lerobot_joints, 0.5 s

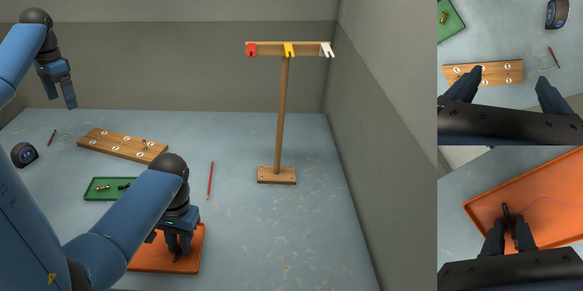R joints -21 -3 88 0 -85 1, 389 -99 18, 0 0 -100, -34 94 0, 23. L joints 29 16 96 0 -113 -29, 469 432 202, 0 0 -100, 0 100 0, 94. Torso joints 789. Base. Camera 63 -500 661, 63 52 -58, 62 -78 -3
{"right_j1.pos": -20.5, "right_j2.pos": -3.1, "right_j3.pos": 87.6, "right_j4.pos": 0.2, "right_j5.pos": -84.5, "right_j6.pos": 0.5, "right_grip.pos": 25, "left_j1.pos": 29.1, "left_j2.pos": 16.5, "left_j3.pos": 96.4, "left_j4.pos": 0.0, "left_j5.pos": -112.9, "left_j6.pos": -29.1, "left_grip.pos": 100, "t1.pos": 788.8, "forward.pos": 0.0, "left.pos": 0.0, "turn_left.pos": 0.0}

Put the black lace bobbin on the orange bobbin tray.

{"right_j1.pos": -20.4, "right_j2.pos": -5.2, "right_j3.pos": 100.2, "right_j4.pos": 0.2, "right_j5.pos": -94.9, "right_j6.pos": 0.5, "right_grip.pos": 68, "left_j1.pos": 29.1, "left_j2.pos": 16.5, "left_j3.pos": 96.4, "left_j4.pos": 0.0, "left_j5.pos": -112.9, "left_j6.pos": -29.1, "left_grip.pos": 100, "t1.pos": 788.9, "forward.pos": 0.0, "left.pos": 0.0, "turn_left.pos": 0.0}
